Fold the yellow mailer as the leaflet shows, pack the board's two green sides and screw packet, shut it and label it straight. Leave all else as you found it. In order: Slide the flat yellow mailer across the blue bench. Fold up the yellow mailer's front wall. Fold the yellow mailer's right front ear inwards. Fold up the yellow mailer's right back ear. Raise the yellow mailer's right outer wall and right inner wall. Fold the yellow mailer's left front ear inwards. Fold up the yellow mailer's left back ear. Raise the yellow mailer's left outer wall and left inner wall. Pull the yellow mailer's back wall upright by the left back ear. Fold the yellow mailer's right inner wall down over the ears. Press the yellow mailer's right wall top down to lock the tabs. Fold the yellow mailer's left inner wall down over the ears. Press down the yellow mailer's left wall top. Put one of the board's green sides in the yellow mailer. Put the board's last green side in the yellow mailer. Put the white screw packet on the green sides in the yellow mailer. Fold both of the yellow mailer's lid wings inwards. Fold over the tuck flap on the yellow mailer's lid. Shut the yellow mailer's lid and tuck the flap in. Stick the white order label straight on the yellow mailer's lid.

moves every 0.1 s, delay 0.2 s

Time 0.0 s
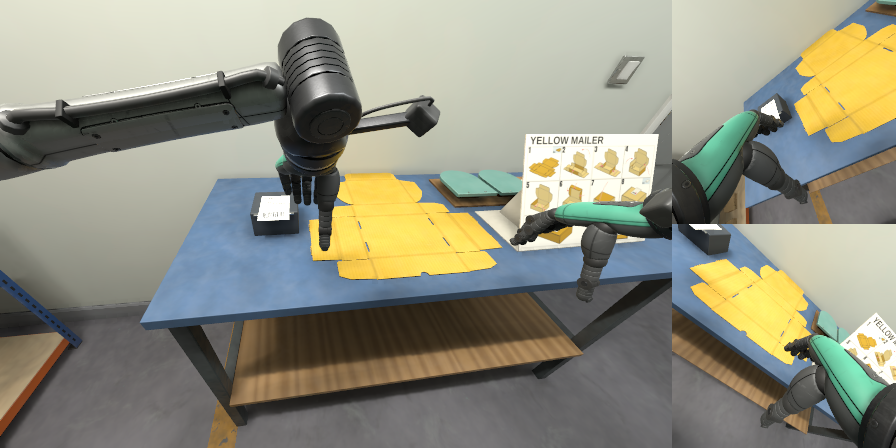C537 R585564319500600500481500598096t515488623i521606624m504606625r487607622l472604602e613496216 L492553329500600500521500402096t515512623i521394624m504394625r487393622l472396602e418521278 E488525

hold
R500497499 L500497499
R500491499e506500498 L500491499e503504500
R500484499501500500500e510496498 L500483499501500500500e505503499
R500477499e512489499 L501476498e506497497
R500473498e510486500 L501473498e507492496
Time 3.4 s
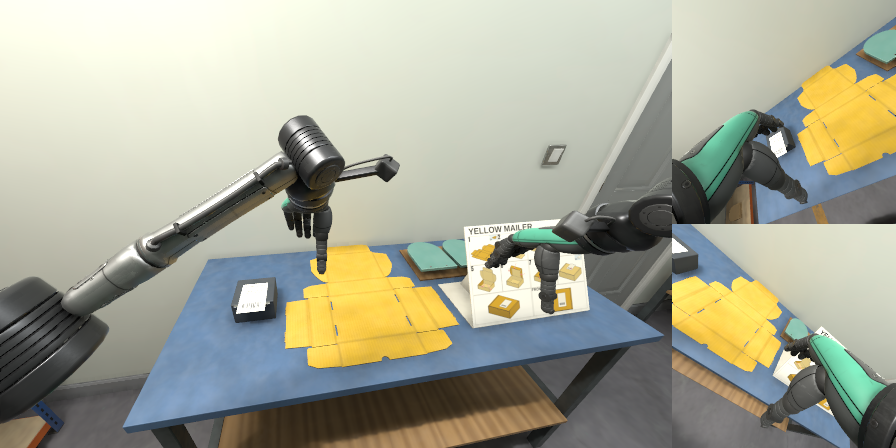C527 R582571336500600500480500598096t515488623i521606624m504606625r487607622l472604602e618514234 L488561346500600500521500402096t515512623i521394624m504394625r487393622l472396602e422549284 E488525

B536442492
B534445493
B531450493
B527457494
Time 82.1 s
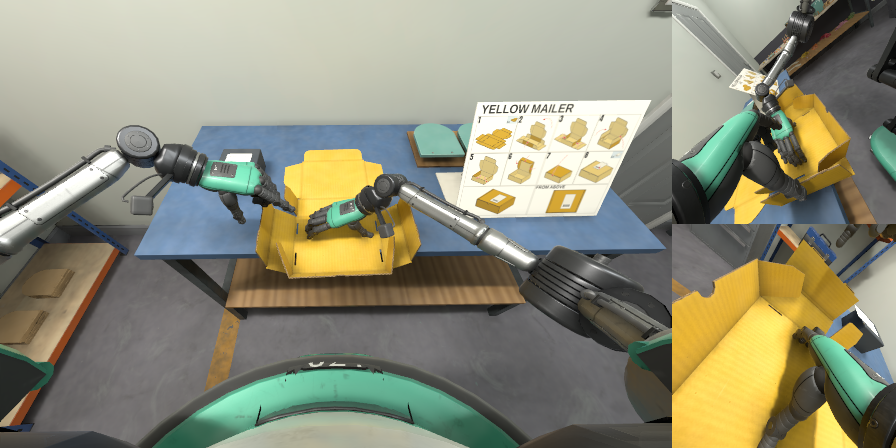C554 R501641341498600501400498499096t515463605i521630607m504631608r488631605l469625584e580580282 L460598328526597503404526492068t515509624i516396625m505455586r490460582l478458587e381562258 E499552

Lm500500499r500500498l501500498
Rm500482508 Lr500500498
Rt496507506 Lr500500499
L500502508499498500500t500490502i500505502
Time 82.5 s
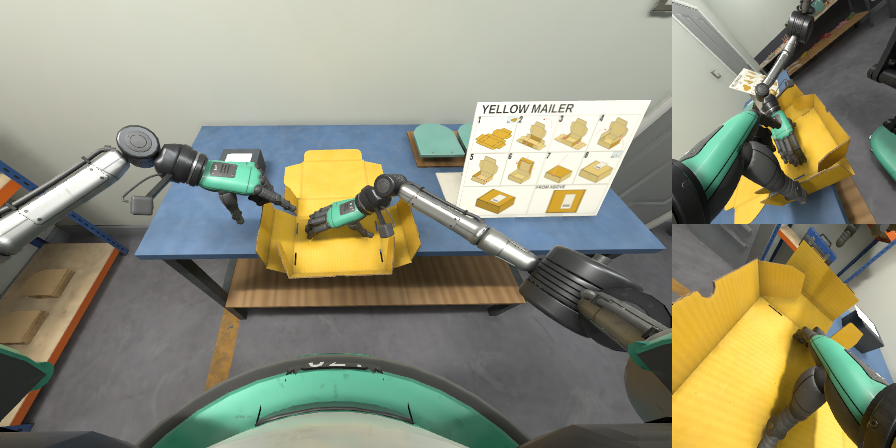C554 R501641341498600501400498499096t515463605i521630607m504631608r488631605l469625584e579580282 L460598328526597503404526492072t515512623i515394623m506456575r490460568l479461561e381562258 E499552

R503516499t496507505 L500504518499495501500t500484502i500511502r500499499
R503517500 L501505526499493502500t500485499i500511501
Rm499481508 L501505529500492502500t500489495i500512499
L501506529500492502500t500491489i500511492
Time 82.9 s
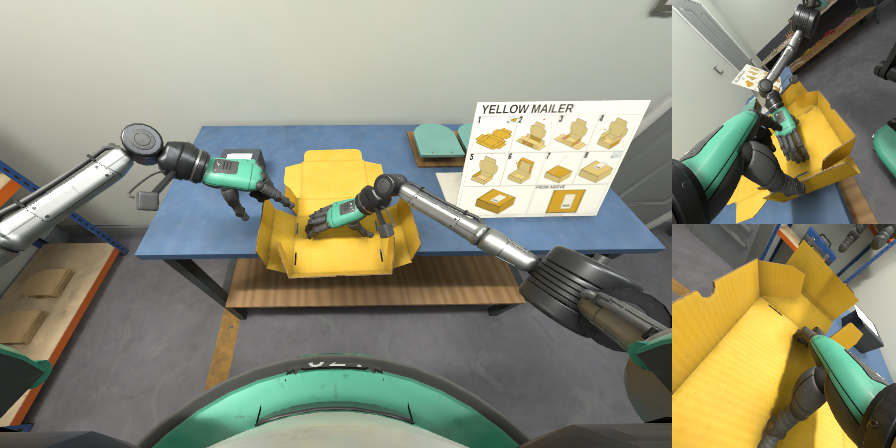C554 R501641341498600502400498499096t515463605i521630607m504631608r488631605l469625584e580580282 L460599331525597503404526489062t515504625i515399625m506456575r490460567l479461560e382563260 E499552

L501506529499492502500t501489484i500513485
L501506529499492502500t501490487i501511484
L501506528500491502500t501489491i501509489
Rm499481508 L501506528500492503500t501490497i501510496
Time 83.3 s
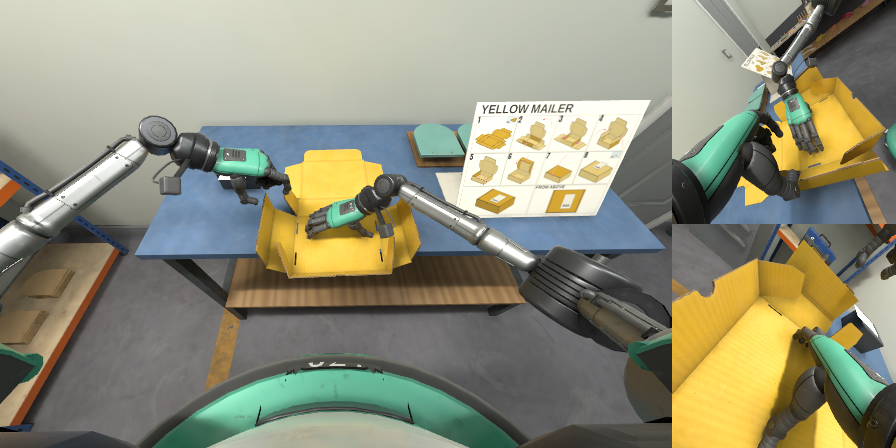C554 R500641341498600502400498499096t515463604i521630607m504631608r488631605l469625584e579580283 L460601342522597505405523478037t516489615i516417618m506456575r490460566l479461560e386565266 E499552

L501506528500492503500t501494499i501509499
Rt496508506 L502507527501493503500t500498500i500505500
Rm499480508 L504509525503496504500i500503500
L505509523505499506500
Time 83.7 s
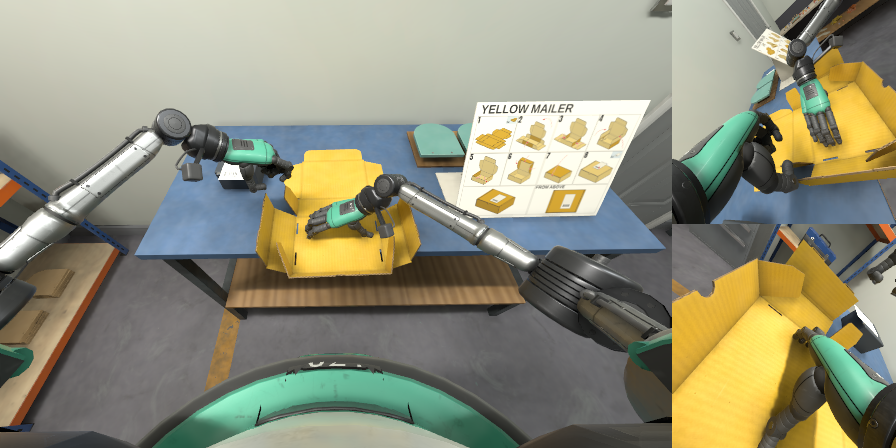C554 R500641341498600502400498499096t515462604i521630607m504631607r488631605l469625584e579580283 L460603354518598507408519466018t517477607i517430608m506456575r490460566l479461560e391566272 E499552

L506510519507501507500t500498500
L508511516508503508500t500499499i500502499
L509511514509504508500t500495498i501506498m500500498r500500498l500499498
Rm498480509 L509512513509505508500t500500499i500501500m500500499r500500499l500499500e507499508
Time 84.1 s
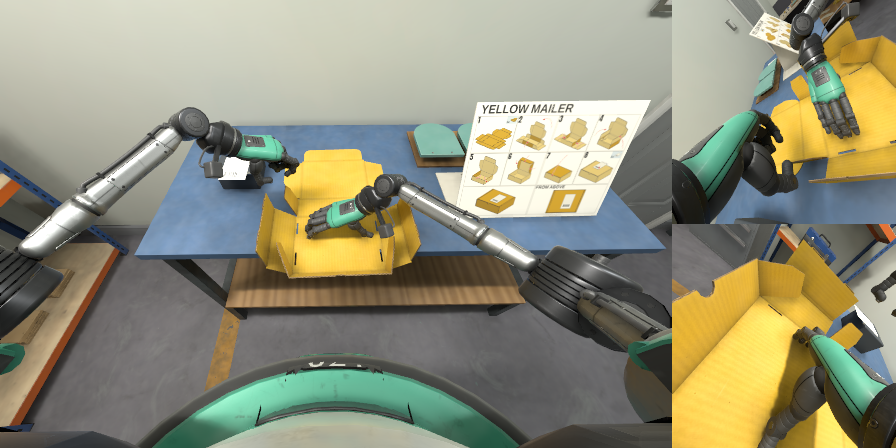C554 R500641341498600502400498499096t515462604i521630607m504631607r488631605l469625584e579580282 L462606362511599513407515465018t517477607i517432608m506456574r490460566l479461560e396567276 E499552

L509512512509506509500t500496499i500503499m500500499r500500499l500500499
L509512511510507509500t500500501i499497501m500500501r500500501l500500501
L510512511510507509500
L508510509508506507500
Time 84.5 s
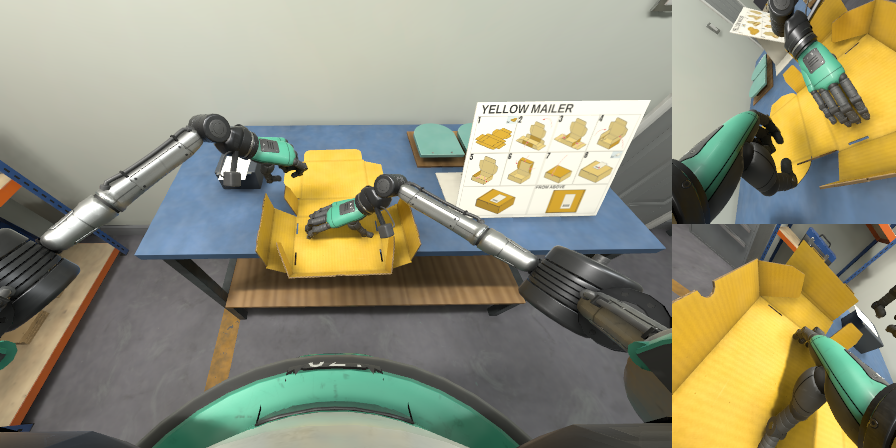C554 R500641341498600502400498499096t515463604i521630607m504631608r488631605l469625584e579580283 L465611367499596527403506475013t517473605i518435607m506457573r490460565l479461559e399567280 E499552

Rm499479509 L504506506i500499500
Rt496508507
hold
hold
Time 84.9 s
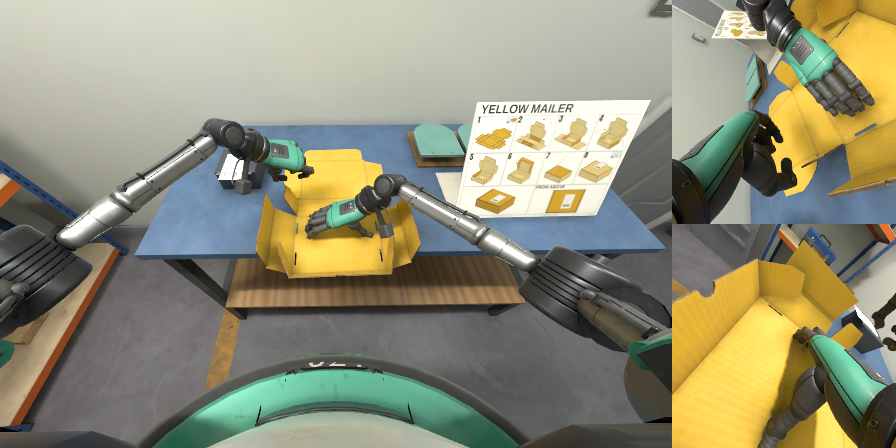C554 R500641341498600502400498499096t515463605i521630607m504631608r488631605l469625584e579580282 L468613370493593536402500482014t517474606i517433608m506457574r490460566l479461559e402568282 E499552

Rt495509507
hold
L499502503
Rm498478509
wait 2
L494511499t500499500i500501500
Rm499478509 L489519497t501495499i501505499m500500499r500500498l500500499
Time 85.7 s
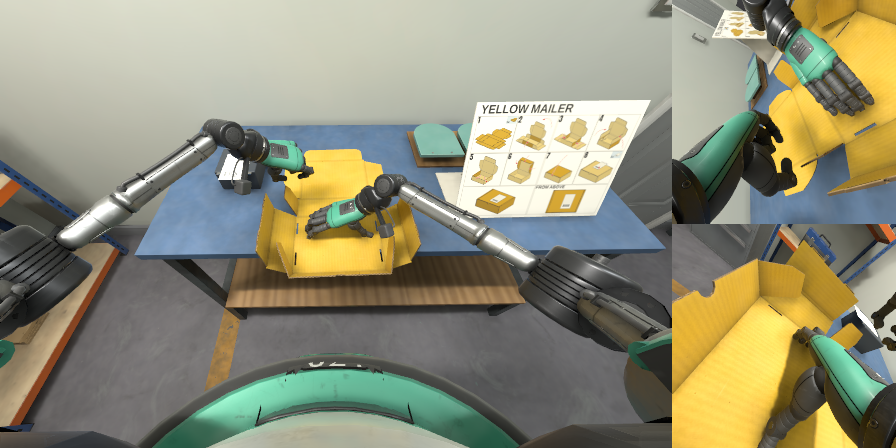C554 R500641341498600502400498499096t515463605i521630607m504631608r488631605l469625584e579580283 L467613370494593536402500482014t517474606i517432607m506457574r490460566l479461559e402568282 E499552

L489523498t500499500i500501500m500500501r500499500l501500500
L493520503t501495498i501505498m500500498r500500498l501500499
L496519506t500501501i499499501m500500501r500500501l500500501
L498516507i500499501
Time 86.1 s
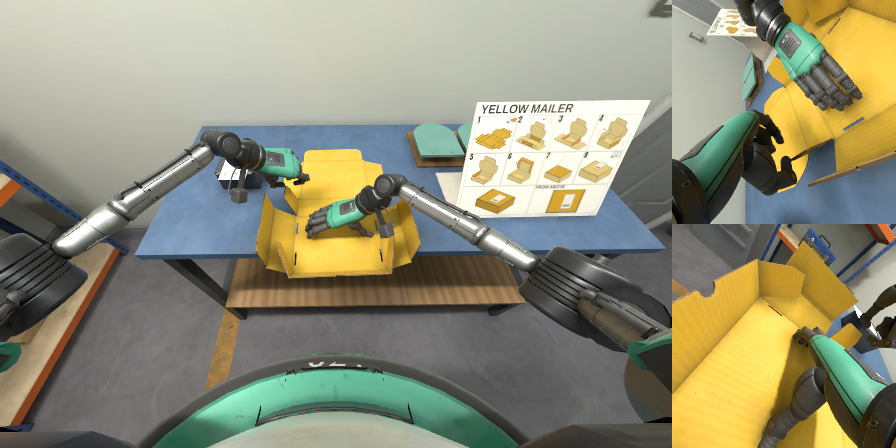C554 R500641341497600502400497499096t515463605i521630607m504629608r488631605l469625584e579580283 L464619369494593536402500482010t517471606i518435607m506457574r490460565l478461559e400569279 E499552

Rm499482508 L500511506
hold
Rm499484508
L499501502
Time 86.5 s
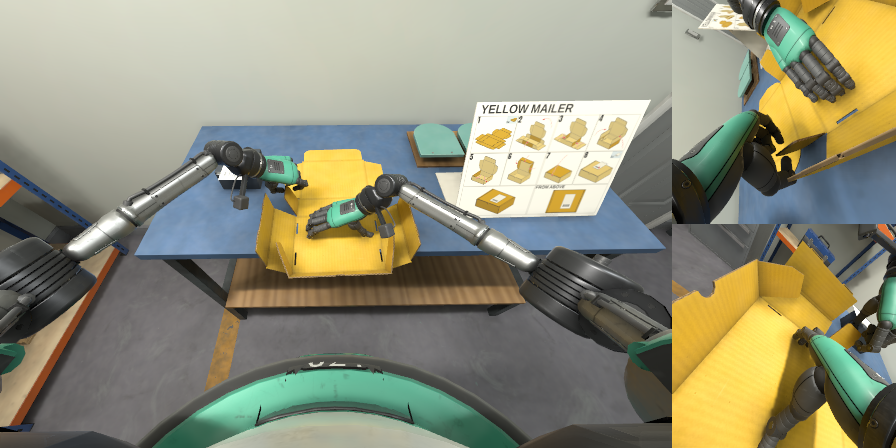C554 R500641341497600502400497499096t515463605i521630607m504627609r488631605l469625584e579580282 L463625370494593536402500482011t517471606i518434608m506457574r490460566l478461560e402571279 E499552

Rm499485508 Lt500497500i500503500
Rm499486508 Lt500495500i500505500
Rt495509507 Li500505500
Rm499487508 Li500505500
Li501505500
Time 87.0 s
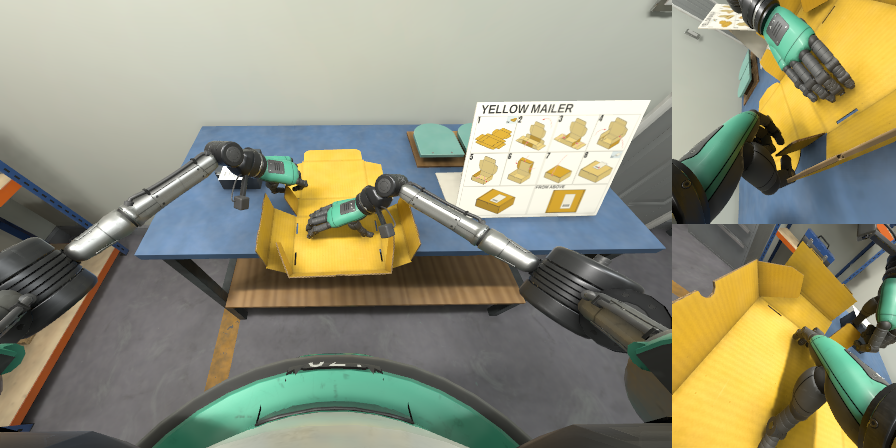C554 R500641341497600502400497499096t515463605i521630607m504627609r488631605l469625584e580580282 L463625370494593536402500482008t517469607i518436608m506457574r490460566l478461560e402571279 E499552

Rm499488507 Lt500499500i501505500
Lt500498500i501505500
Rm499489507 Lt500497500i500505500
Rt496510507m499490506 Lt500497500i500505500
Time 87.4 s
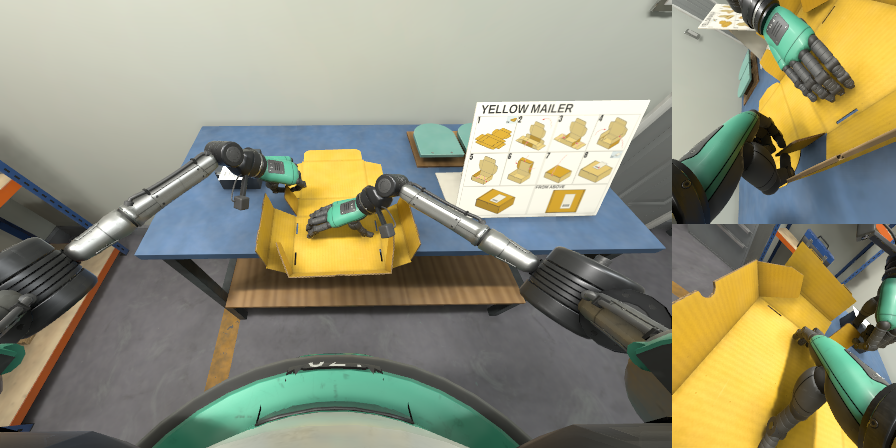C554 R500641341496600502400496499096t515463605i521630607m504628610r488631605l469625584e580580282 L463625370493593536402500482001t517466607i519443608m506457574r490460566l478461560e402571279 E499552

Lt500497499i500504499
Rm499491506 Lt500501499i500501499
Lt501494496i502507495m500500498r500500499l501500499
Rm500492506 Lt502487492i503513491m500500497r500500497l501500497
Rm499492505 Lt502483489i503516488m500500497
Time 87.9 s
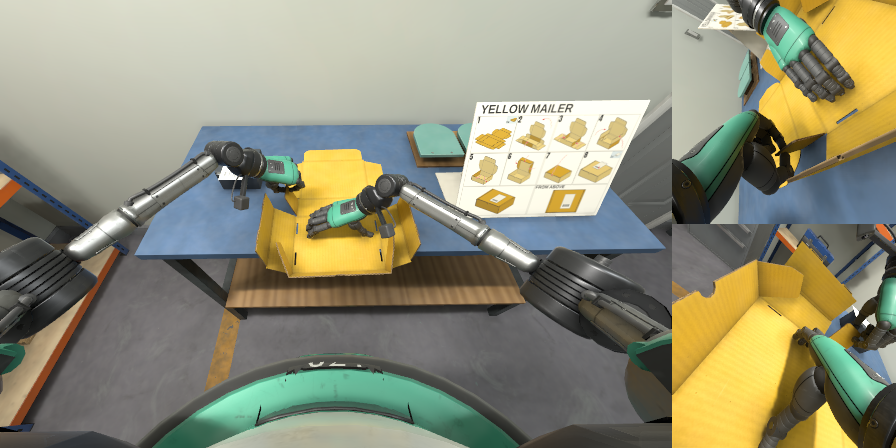C554 R500641341497600502400497499096t514463605i521630607m504628609r488631605l469625584e580580282 L463625370494593536402500482000t517464607i519447609m506457574r490460566l478461560e402571279 E499552

Rm499493505 Li502515489m500500497r500500497
Lt502483490i503516489m500500497r500500497l501500498
Rm499494505 Lm500500497l501500498
Rt497509507 Lm500500497r500500497l500500498
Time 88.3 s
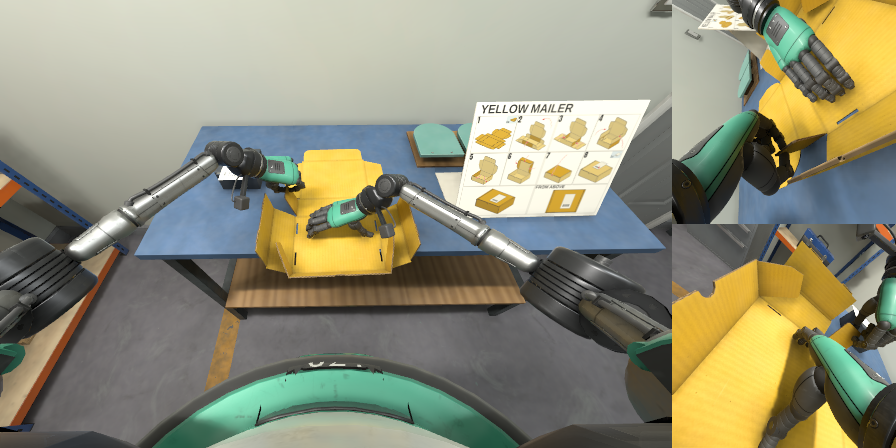C554 R500641341497600502400497500096t514463605i521630607m504628609r488631605l469625584e580580282 L463625370494593536402500482000t517463606i520448607m506457571r490460563l479461557e402571279 E499552

Rm499494504 Lm500500497r500500497l500500498
Rm499495504 L499501501
L503499495m500500497r500499497l500499498
L507496488
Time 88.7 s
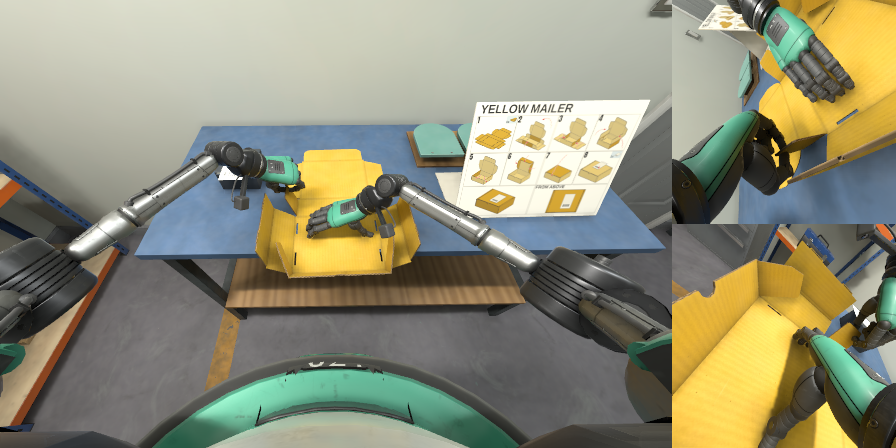C554 R501641341497600502400497500096t514463605i521630607m504628609r488631605l469625584e580580282 L463625370494593536402501482000t517463606i519447608m506456567r490460559l479460554e402571279 E499552

Rm499496504 L510496483
Rm498496504 L510498481m500499498r500499499l500499498
Rm498497504 L509501479498499501500
L507503478498500503500
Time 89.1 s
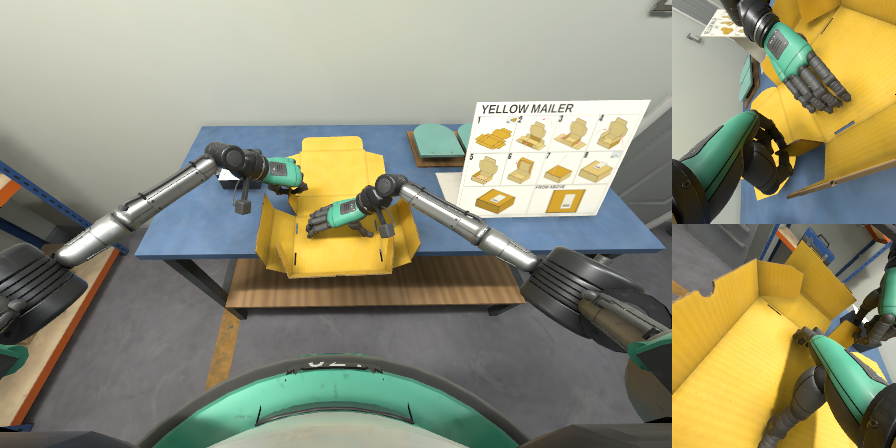C554 R501641341497600502400497500096t515463605i521630607m505629609r488631605l469625584e580580282 L466622366494593536402501482000t517462606i519448608m506456564r490459557l479459553e400571277 E499552

L504506477498500505500t504485490m500499499r499499499
Rm498497503 L502509477498500506500
Rt497508507m498498503 L501512478497500506500
L500515479497500507500
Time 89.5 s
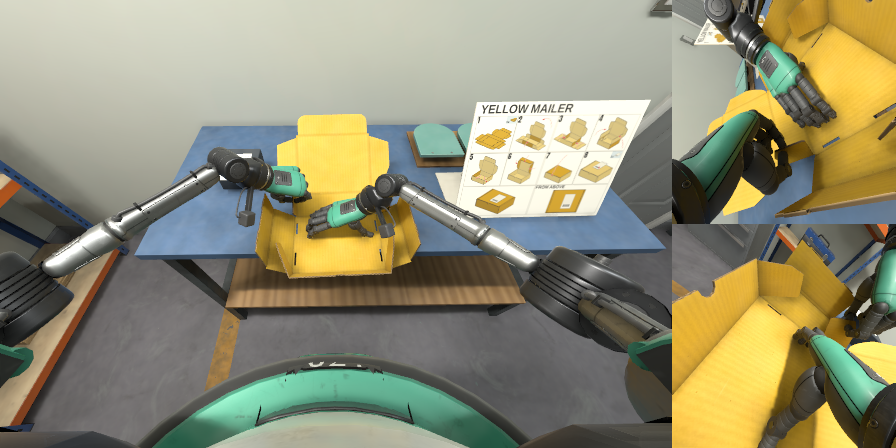C554 R501641341497600502400497499096t515463605i521630607m504629609r488631605l469625584e579580282 L469622356490593536402496481000t516462605i519448608m506455563r490458556l478459551e397571274 E499552

L500517481497500507500
R502517499 L500518483498500507500
L499514489
hold
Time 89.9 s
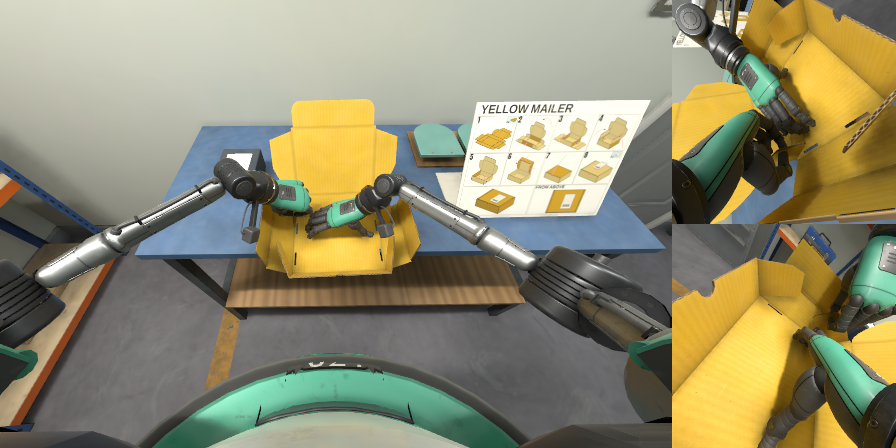C554 R501641341498600502400498499096t515463605i521630607m503632607r488631605l469625584e579580283 L469625349483592534402489482000t516462605i519448607m506455562r490458556l478459551e395572272 E499552

Rm501493505
Rt498509507i501500500m501492505 L499505502
Rm501491505
hold
Rm501490506
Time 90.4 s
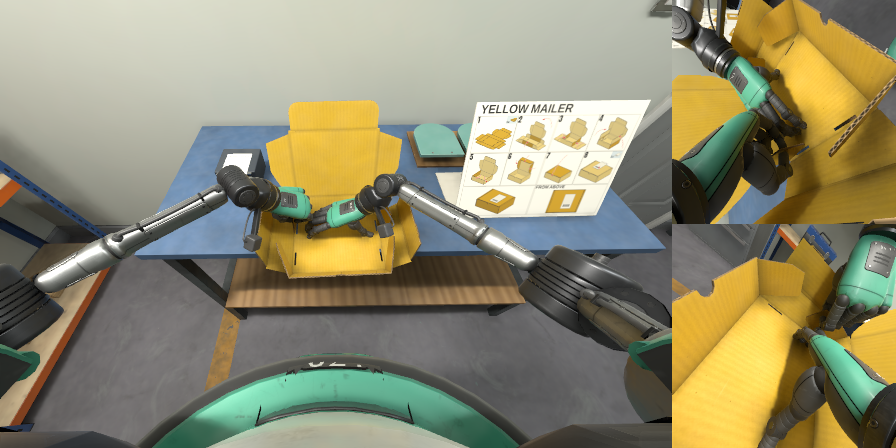C554 R501641341499600502400499499096t515463605i521630607m503634607r488631605l469625584e579580283 L469627346480592534403485482000t517463605i519448607m506455562r490458556l478459551e395572271 E499552

R503513498498499499500
R504501498498499496500m502489506
R506489499498499492500m502488506
R508480500499499486500m503488506
R510476501500499482500t501497498 L498504501499499501500
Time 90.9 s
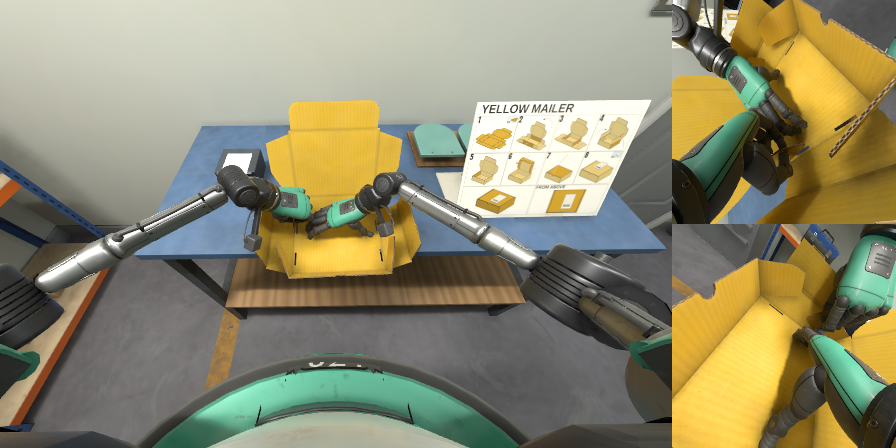C554 R502640340502600501400502499096t513468609i522630607m503631608r488631605l469625584e580579282 L469627345480592534403485482000t517463605i519448607m506455562r490458556l478459551e395572270 E499552

R511476501500499482500t502493495m500504498
R513476502500500484500m499508496
R518472502500500489500m499509495
R524468502t501498498e517482504
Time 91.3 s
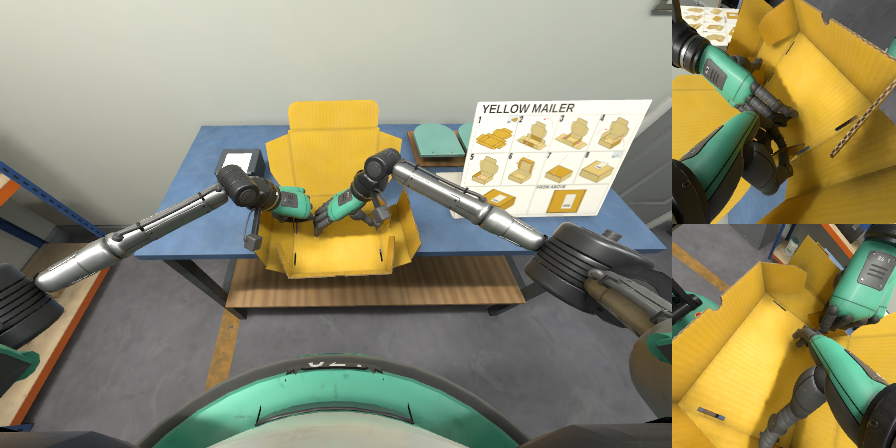C554 R507630340525597501403525498096t514467609i522630607m505624612r488631605l469625584e580573287 L469627345480592533403485482000t517463605i519448607m506455562r490458556l478459551e395572270 E499552

R530465502499500503500m500502499
R532465502499500509500i499500500
R530469502499500511500
R524475502500500509500 Lt504484491i503515491r500499500
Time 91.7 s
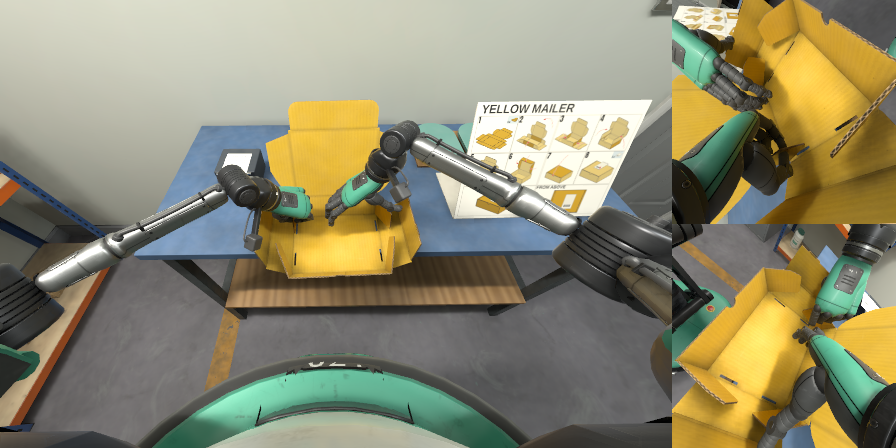C554 R517617341528596501404528498096t515464606i522630607m504631608r488631605l469625584e586567289 L469627345480592533403485482000t517463605i519448607m506455562r490458556l478459551e395572270 E499552

R513486501
R504496501499500501500
hold
hold
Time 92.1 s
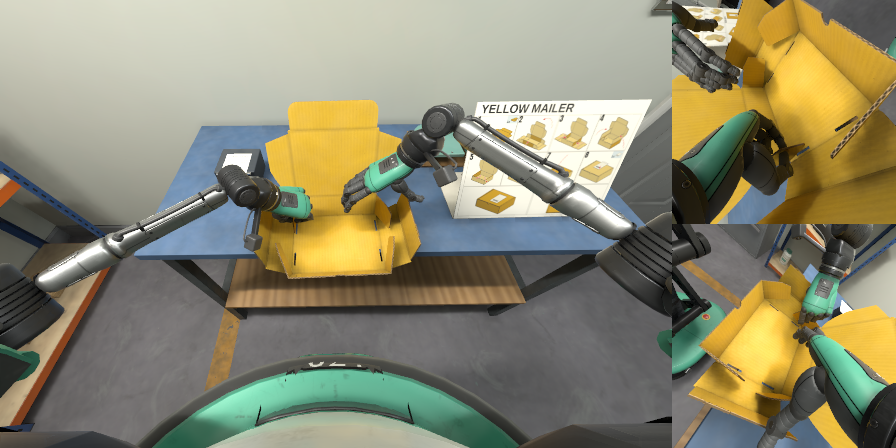C554 R525608341517598501402517498096t515464606i521630607m504631608r488631605l469625584e596564284 L469627345480592533403485482000t517463605i519448607m506455562r490457556l478459551e395572270 E499552

R499501500500500500500
hold
Rt500501501i500498502m500499500
R500500501t500505506i500493507m500496504r500498502
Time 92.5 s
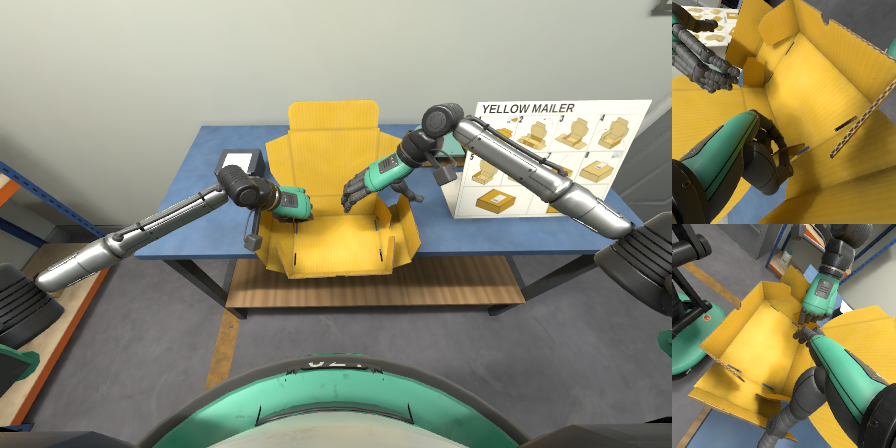C554 R525608341517598501402517498096t515464606i521630607m504631608r488631605l469625584e596564284 L469627345480592533403485482000t517463605i519448607m506455562r490457556l478459551e395572270 E499552

Rt501513512i500487512m500492508r500493506l501497504
Rt500520514i500481514m500482513r500486511l501493508
Rt499519511i500482511m500480513r500483513l502484515
Rt500513506i500487506m500485509
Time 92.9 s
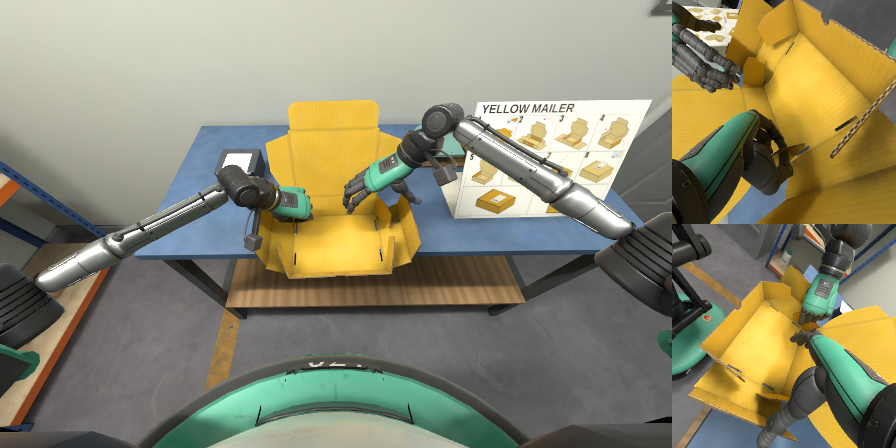C554 R525608341517598501402517498096t515472614i521622615m504626614r488627608l470624585e596564284 L469627345480592533403485482000t517463605i519448607m506455562r490457556l478459551e395572270 E499552

Rm500492505r500492505
Rr500493503
Rl500499501
Rm500499500l500499501
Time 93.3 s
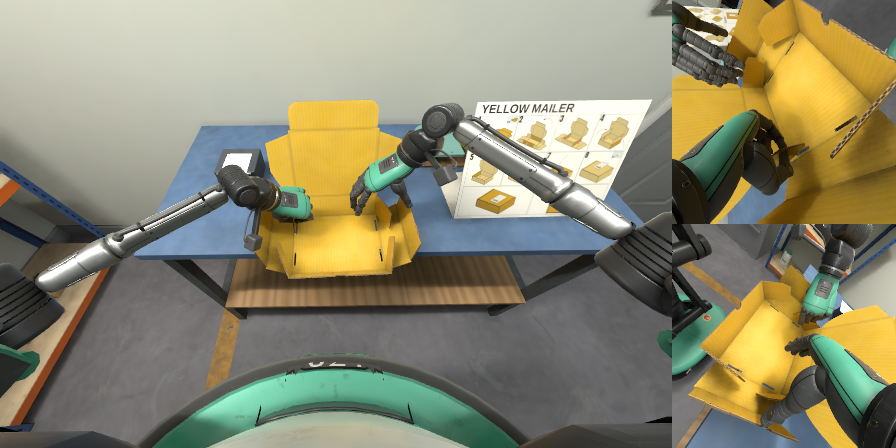C554 R525608341517598501402517498096t515488623i521606624m504608625r488612620l471609599e596564284 L469627345480592533403485482000t517463605i519448607m506455562r490457556l478459551e395572270 E499552

hold
Rl501497503
hold
R505496499500500503500t500511502i500489502m500494500r500493500l501493504
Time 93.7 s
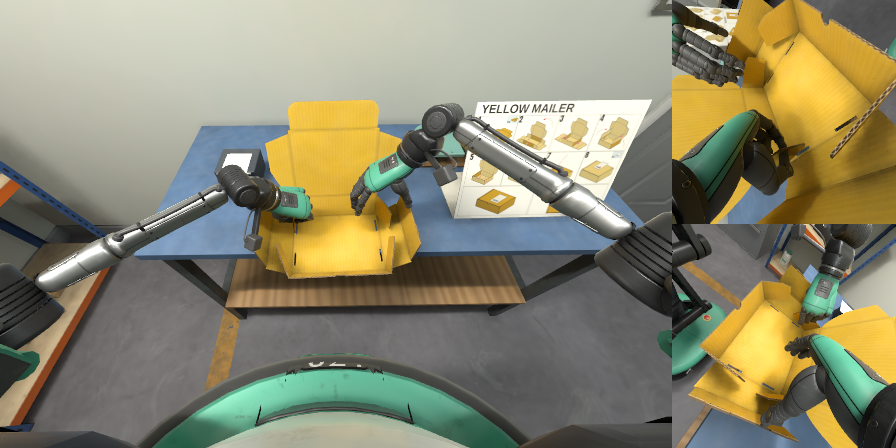C554 R525608341517598501402517498096t515488623i521606624m504606625r488607621l471608600e596564284 L469627345480592533403485482000t517463605i519448607m506455562r490457556l478459551e395572270 E499552

R514489495500500508500t500517502i500484502m500489500r500488500l500491505
R522483491500500511500t499517501i500484501m500488500r500487500l500490505
R526482490499500513500t499512500i500489500m500488500r500487500l500489504
R528484492499500512500t500504500i500491500m500488500r500487500l500489503
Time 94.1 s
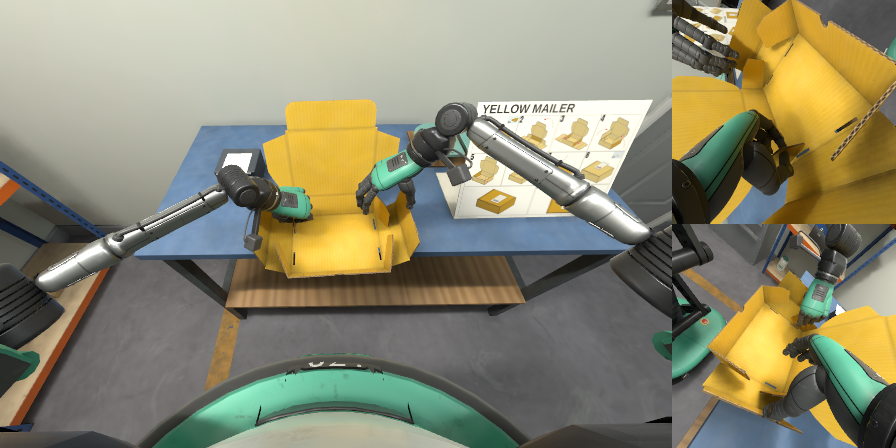C555 R529605340510599501401510498081t516500625i521594626m504599625r488599621l472598606e599563281 L469627345480592533403485482000t518463605i519448607m506455562r490457556l478459551e395572270 E499552

R528488494499500511500t500505500i500495500m500489500r500494500l500491502
R529492497500500508500i500496500m500495500r500495500l500496500
R529497499500500506500t500501500i501500500m499500500r500497500
R530501501499500504500t500508500i500495500m500499500
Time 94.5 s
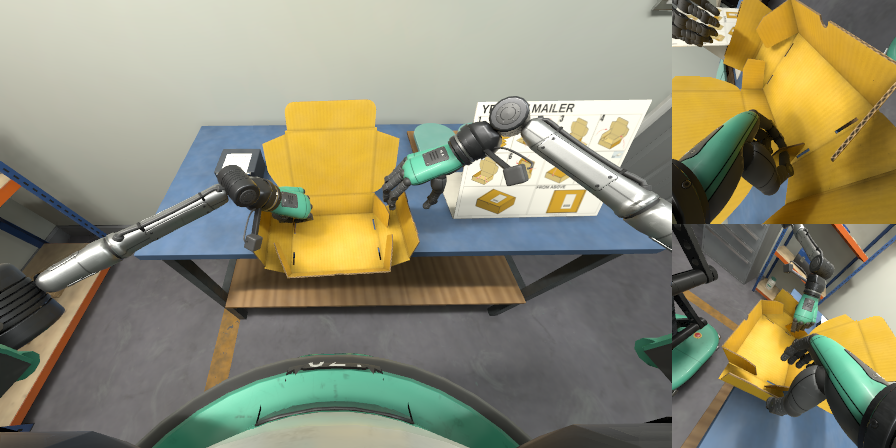C554 R539599336494600500400494498060t515509625i521583626m504585625r488586621l472585609e609561271 L469627345479592533403485482000t518463605i519448607m506455562r490457556l478459551e395572270 E499552

R531504501499500504500t500501500i500499500m500498500
R530512502499500504500t500505500i500497500
R527525502500500505500t500498500i500502500
R519536501500500506500e500507494
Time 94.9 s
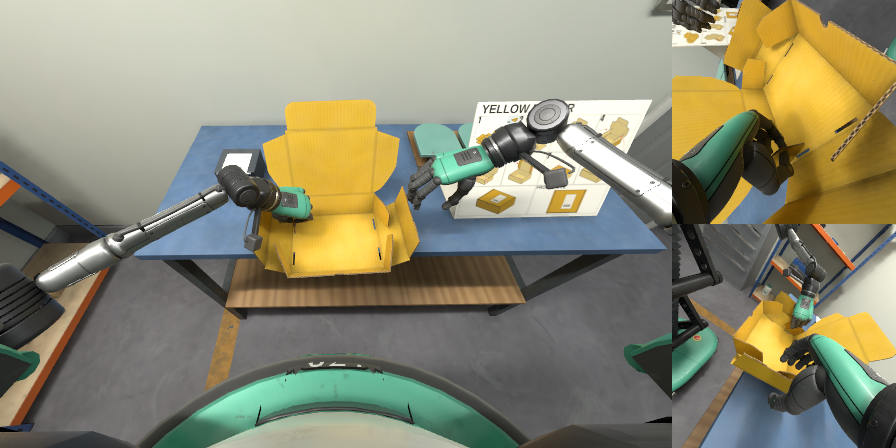C554 R552600336487599500401487498054t515513625i521581626m504583625r488583621l473585609e614558265 L469627345479592533403485482000t518463605i519448607m506455562r490457556l478459551e395572270 E499552

R508541500500500506500e496512497
R495536500499500508500e492516500
R484523500500500511500
R479509500500500514500
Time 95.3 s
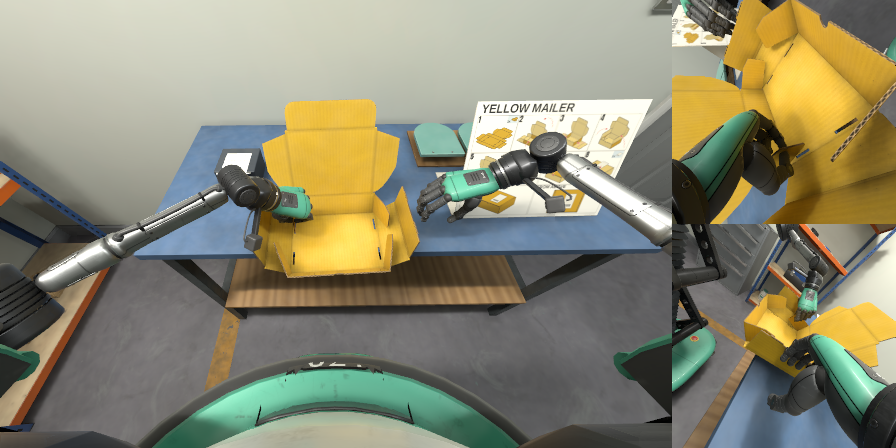C555 R557614337478598500402478498055t515512625i521582626m504583625r488583621l473585609e614561262 L469627345479592533403485482000t518463605i519448607m506455562r490457556l478459551e395572270 E499552

R476501499500500515500
R475499498499500515500
R474499499500500514500
R475501499500500514500 L499506498
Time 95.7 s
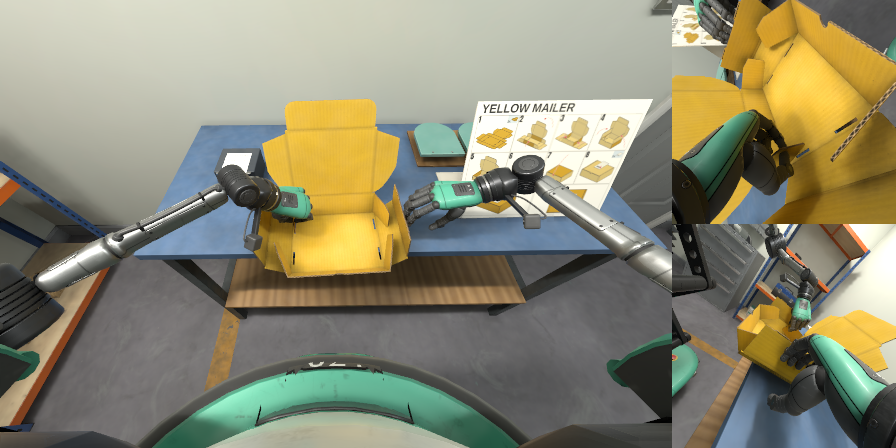C555 R548617336459591499409459498055t515512625i521582626m504582625r488583621l473585609e610567262 L469627345479592533403485482000t518463605i519448607m506455562r490457556l478459551e395572270 E499552

R475503499500500514500 L498512493499499502500
R475505499500500513500 L498517489499499504500
R476508499500500512500 L499520489499500505500
R476510499499500510500 L500517491
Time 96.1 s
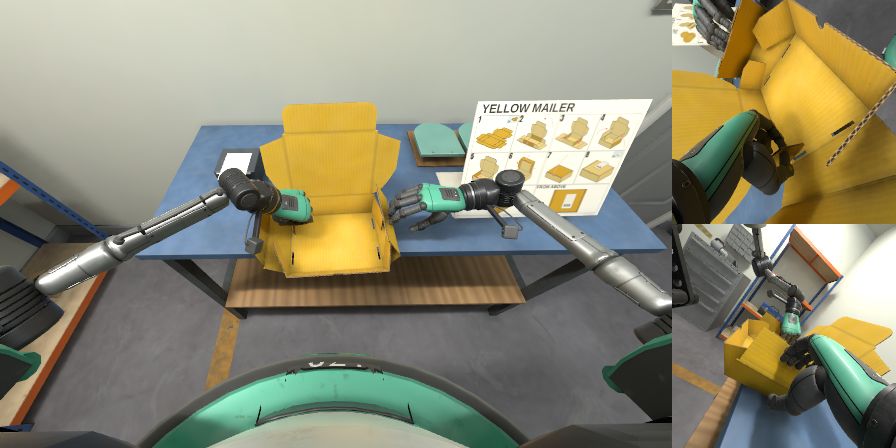C555 R537617336442581499419442498055t515512625i521582626m504582625r488583621l473585609e605574262 L469629343478592533403483481000t519463606i519449607m506455562r490457556l478459551e395572269 E499552

R476511500499500508500e485512504
R478511500500500500500e492505503 L499507497498500501500
R483508500501500490500e501497503
R489505499501500487500e505493502
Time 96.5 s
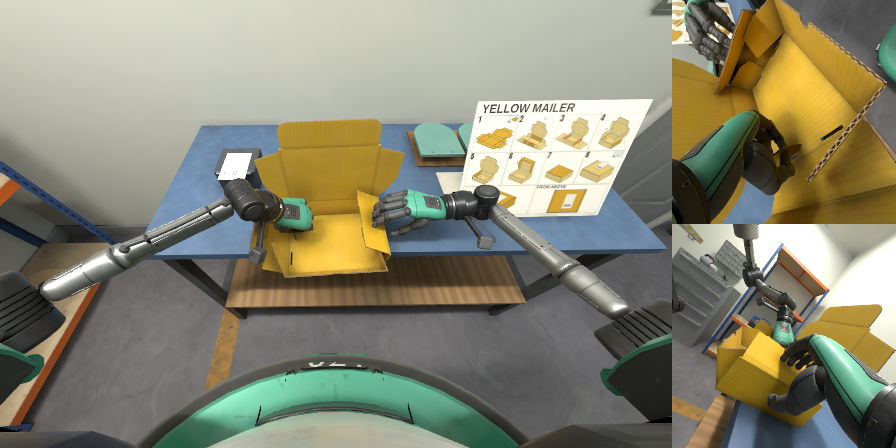C555 R527621335431573498427431499055t515512625i521582626m504582625r488583621l473585609e598580263 L469633341475591533404481481000t519463606i519449607m506455562r490457556l478459551e395574268 E499552

hold
hold
hold
R495503501 L499504499499498501500t502487493i503511493
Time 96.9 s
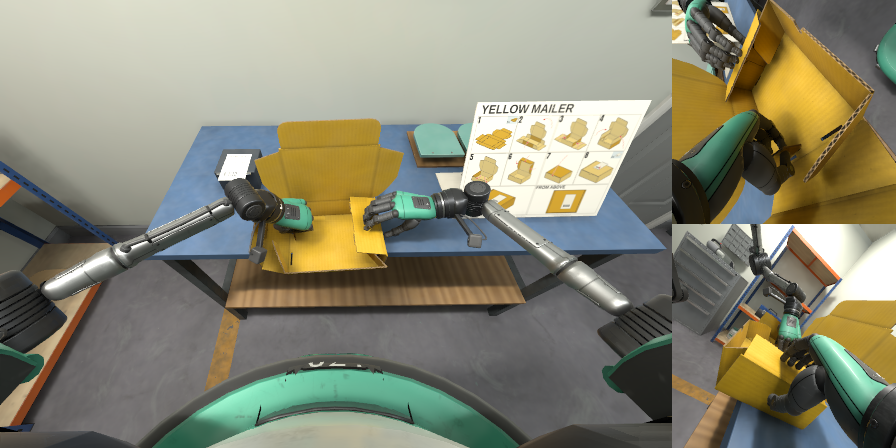C554 R524623335440580500420440498055t515512625i521582626m504582624r488583621l473585609e599579264 L469633341475591532404480481000t519463605i519449607m506455562r490457556l478459551e396574269 E499552

R492503502499499498500m500501502 L499502501499497501500t501496498i501504498
R491503503499498498500m499502502 L499501501t500501500i500499500
R492503503 L499499501t500501500
R494503502500499499500 L500485499t500502500i500498500
L502470497t500502500i500498500
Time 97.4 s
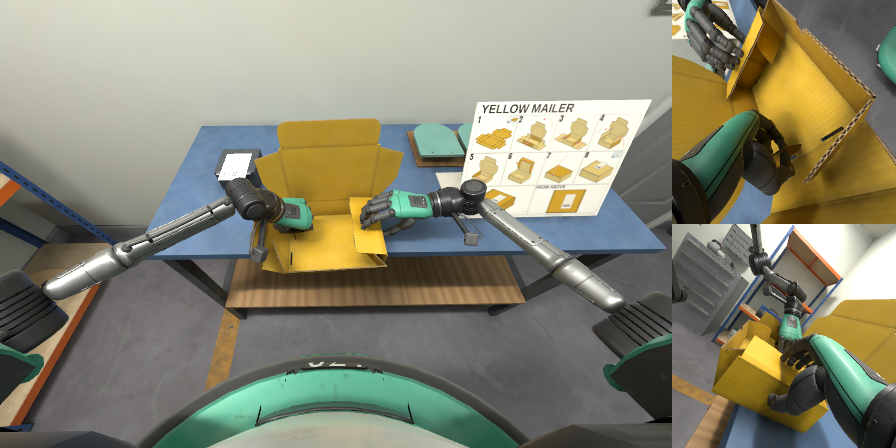C554 R522623336440580498420440497056t515512625i521582626m504583625r488583621l473585609e597580265 L468633341474591531404480479000t519464606i519448607m506455562r490457556l478459551e396574269 E499552

L503461496t500506501i499493500m500501502r500501501l500501501
Rm500498500 L502463494t499510501i498486500m500501506r500502504l501502503e493487505
L497475488500498501500t498508499i498487500r500501504l501502505e490489500
Rm501497500 L492489480499496502500t499505500m500500506r500501507
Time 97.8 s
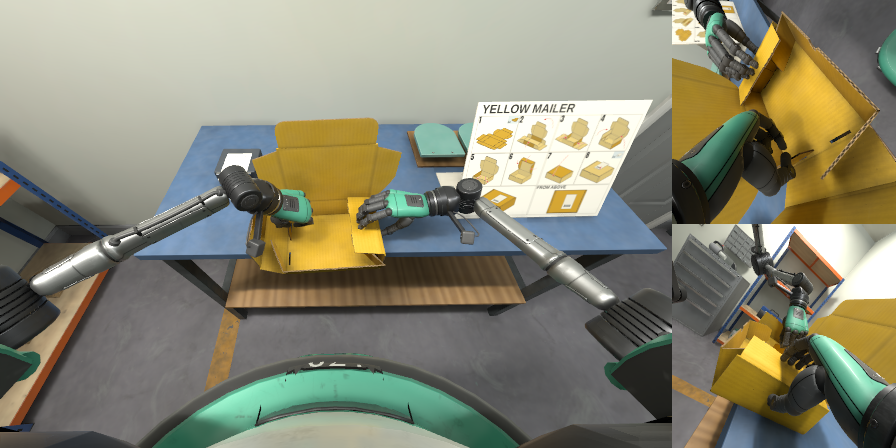C555 R521623336440580498420440496057t515512625i521583626m504585626r488583621l473585609e597580266 L469625340473591531404479479001t519466606i519446607m506455562r490457556l478459551e394571269 E499552

L489497473498495503500t499501500m500500506
Rm500496500 L488496472499495503500r500501505l500500503
R501502499i501499500 L489497473499495503500i500499500m500501504r500500502l500500504
L491497478499496502500r500500502l500500503
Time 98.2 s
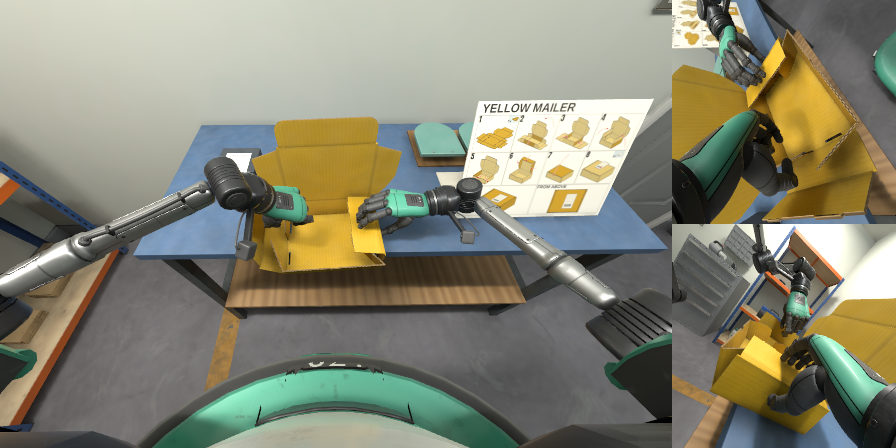C555 R521622336440580498420440496057t515512625i521583626m504584626r488583621l473585609e597580266 L467616333470591529406477475016t518475606i517432607m506456570r490459563l479461556e390567267 E499552

Rm501495500 L494498487499497501500m500500501
Ri500499499m501495499
hold
Rm501494499 L501500500
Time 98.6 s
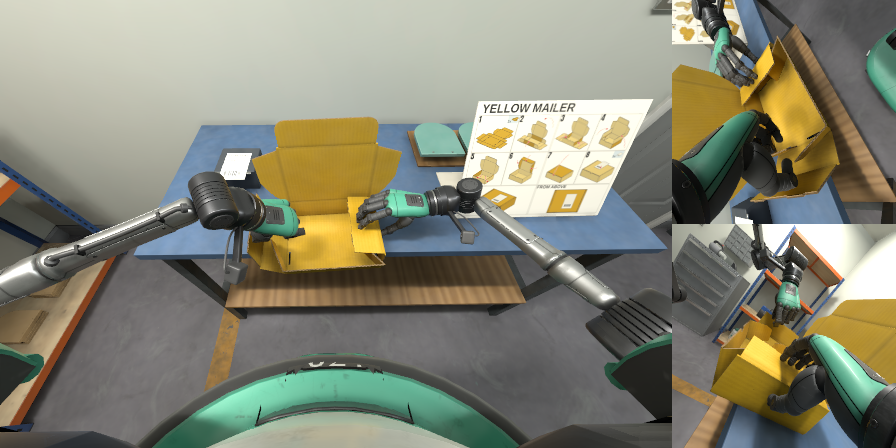C555 R521623336441580498420440496057t515512625i522582626m503584626r488583621l473585609e597580266 L463615324466590527408474470016t517475606i517431607m506457574r490460566l478461559e385565262 E499552

L500501500
Ri500500501 L496505500500496501500
Rm501494499 L492511501499492502500
Rm501493499 L493517501499493502500
